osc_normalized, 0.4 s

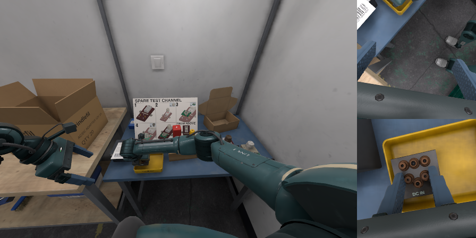R 547 25 854, 39 -12 -91, -28 -96 1, 34. L 432 182 1042, 9 -44 -89, -98 -22 1, 110. Camera 112 -29 1413, 76 -27 -59, -33 -94 0

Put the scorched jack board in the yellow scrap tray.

[0.010, -0.002, -0.189, -0.006, -0.001, -0.011, 0.99, 0.000, 0.000, 0.000, 0.000, 0.000, 0.000, -1.00]
